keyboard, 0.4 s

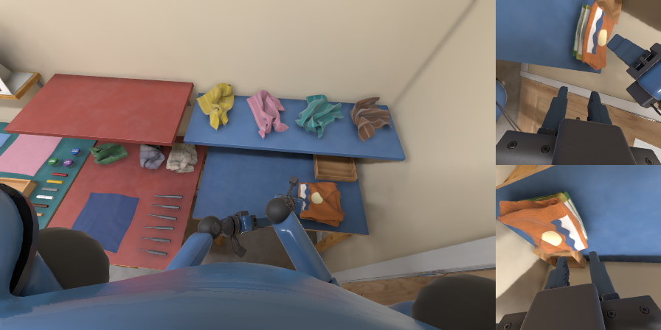R 183 770 310, 42 78 46, -90 29 32, 32. L 63 784 223, 81 55 23, 57 -82 -6, 32. Base. Camera 1732, 0 85 52, 100 0 0

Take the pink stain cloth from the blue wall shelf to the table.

R> r4 L> r3
